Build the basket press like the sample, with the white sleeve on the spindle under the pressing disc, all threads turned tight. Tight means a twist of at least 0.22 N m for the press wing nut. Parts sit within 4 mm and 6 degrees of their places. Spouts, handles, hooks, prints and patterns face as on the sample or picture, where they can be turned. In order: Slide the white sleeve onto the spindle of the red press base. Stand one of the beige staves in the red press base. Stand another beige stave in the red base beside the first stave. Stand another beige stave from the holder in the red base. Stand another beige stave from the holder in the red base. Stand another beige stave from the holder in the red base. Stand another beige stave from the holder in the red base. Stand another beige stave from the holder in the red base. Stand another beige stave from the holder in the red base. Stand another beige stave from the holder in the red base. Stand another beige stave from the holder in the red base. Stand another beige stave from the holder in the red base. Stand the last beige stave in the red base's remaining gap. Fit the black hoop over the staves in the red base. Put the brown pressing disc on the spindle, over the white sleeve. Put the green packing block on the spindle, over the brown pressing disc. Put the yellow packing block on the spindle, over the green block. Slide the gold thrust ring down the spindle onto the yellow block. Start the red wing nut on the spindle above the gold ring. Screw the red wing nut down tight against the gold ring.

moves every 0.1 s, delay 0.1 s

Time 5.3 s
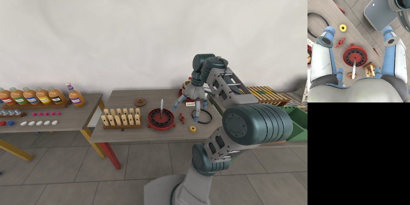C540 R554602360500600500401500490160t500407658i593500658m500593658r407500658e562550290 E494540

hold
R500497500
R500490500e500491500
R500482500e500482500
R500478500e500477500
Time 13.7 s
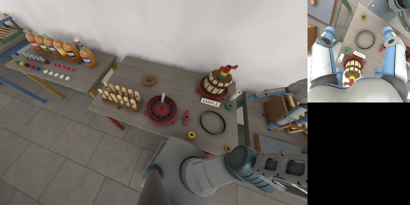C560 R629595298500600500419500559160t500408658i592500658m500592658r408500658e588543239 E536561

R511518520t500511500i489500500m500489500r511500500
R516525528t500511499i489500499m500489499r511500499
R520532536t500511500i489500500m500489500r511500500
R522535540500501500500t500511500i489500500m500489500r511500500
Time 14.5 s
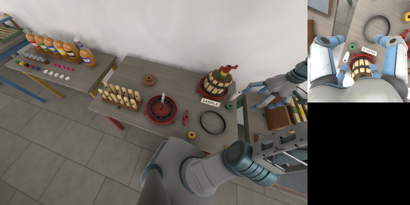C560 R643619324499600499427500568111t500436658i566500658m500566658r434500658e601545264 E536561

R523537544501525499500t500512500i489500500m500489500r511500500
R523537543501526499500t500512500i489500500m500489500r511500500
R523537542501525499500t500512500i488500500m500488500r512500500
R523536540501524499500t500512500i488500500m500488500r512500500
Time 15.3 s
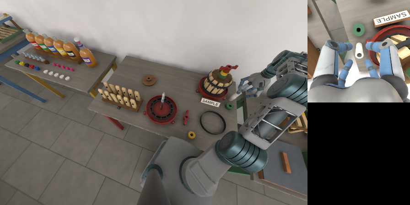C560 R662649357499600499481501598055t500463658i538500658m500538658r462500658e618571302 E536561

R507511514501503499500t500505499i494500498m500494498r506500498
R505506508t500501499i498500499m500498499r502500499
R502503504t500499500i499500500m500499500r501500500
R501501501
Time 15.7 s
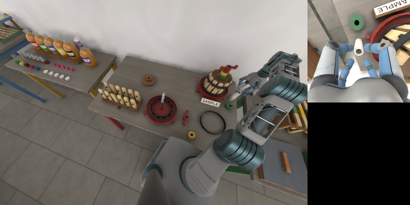C560 R664652362500600500484500599049t500467657i534500657m500534657r466500657e620576305 E536561

Rt500499501
hold
R500501500
R500506500
R500511501
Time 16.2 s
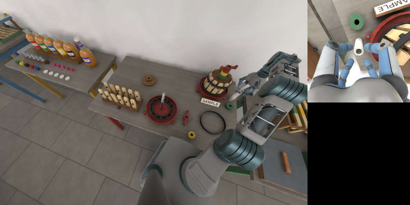C560 R664653362500600500484500599051t500465658i534500658m500535658r465500658e620577306 E536561

R500516501
R500519500t500506500i495500500m500495500r505500500
R500518500
R500513500t500506500i495500500m500495500r505500500
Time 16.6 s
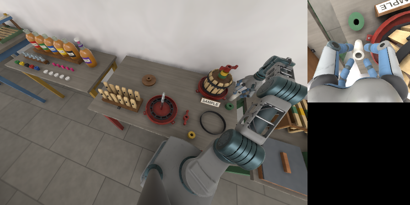C560 R664660362500600500484500599043t500469658i531500658m500532658r468500658e620579307 E536561

R500508500t500506500i495500500m500495500r505500500
R500505500t500506500i495500500m500495500r505500500
Rt500506500i495500500m500495500r505500500
Rt500506500i495500500m500495500r505500500
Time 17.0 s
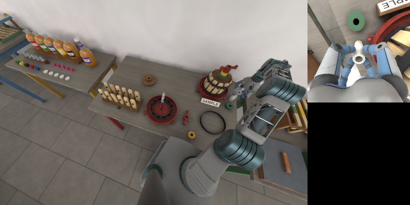C560 R664663362500600500484500599033t500475658i526500658m500527658r473500658e621580307 E536561

Rt500501500i495500500m500499500r505500500
Rt500503499i498500499m500498499r502500499
R500499500t500507496i492500496m500490496r508500496
R500493499t500512495i485500493m500484493r515500493
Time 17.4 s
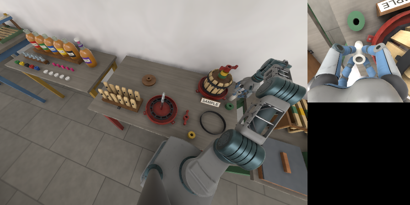C560 R664663362500600500484500599030t500477658i525500658m500526658r476500658e621580307 E536561

R498484497t500514493i481500490m500479490r519500490
R492474488r518500491
R483466477i482500491
R471465468
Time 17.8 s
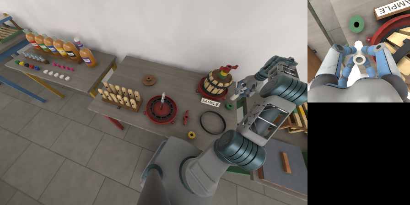C560 R660653357500600500484500599027t500479657i523500657m500525657r477500657e617570301 E536561

R460467464
R451471466e470459460
R446473470e469467461
R442476476
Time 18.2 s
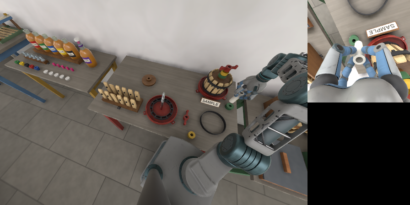C560 R641640343501600501484499599027t500479657i523500657m500525657r477500657e605552285 E536561

R439478483
R436480490
R436480494
R436480497499501501500
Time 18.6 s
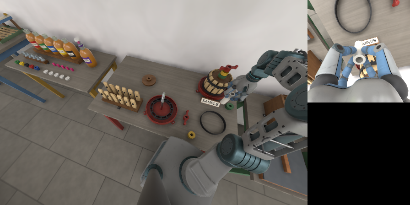C560 R616632338501600501484499599027t500479657i523500657m500525657r477500657e591544273 E536561

R435480500499502501500
R435481503499504501500
R435480505499506501500
R435479507499507501500
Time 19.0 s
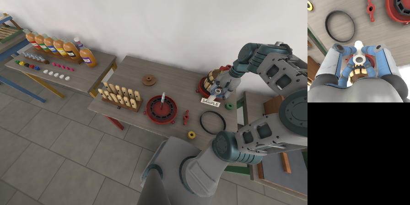C560 R592624338501600500489500599027t500479657i523500657m500525657r477500657e584543268 E536561

R436478507500507501500
R437477507500507501500
R438476506500508501500
R438475505499508501500
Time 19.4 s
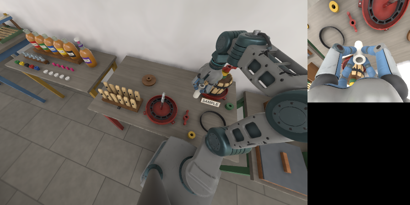C560 R562614341500600501501499600027t500479657i523500657m500525657r477500657e574542270 E536561

R438474503499506500500
R439474500500505500500
R441474496
R446477493500502501500
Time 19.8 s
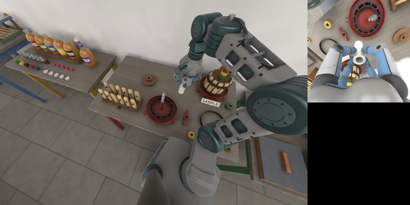C560 R536603341500600500509500600027t500479657i523500657m500525657r477500657e565542275 E536561

R452481491
R461487490
R470493490
R480498492
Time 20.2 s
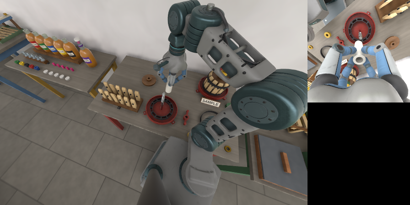C560 R519597337500600500510500599027t500479657i523500657m500525657r477500657e558542277 E536561

R488501495
R495501498
hold
hold
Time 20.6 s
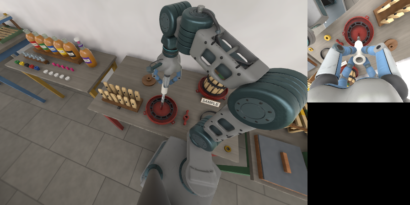C560 R516598336500600500510500600027t500479657i523500657m500525657r477500657e557542277 E536561

hold
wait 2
Re492500494
Rt500512495i482501492r517501492e486500491
Re484500490
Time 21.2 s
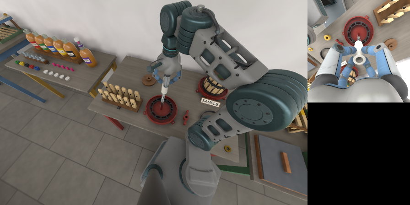C560 R516597336500600500510500599027t500479657i523500657m500525657r477500657e554542275 E536561

Re483500490
Ri482501491r517501491e482500490
Ri482501491r517501491e482500491
Ri482501491r517501491e482500491
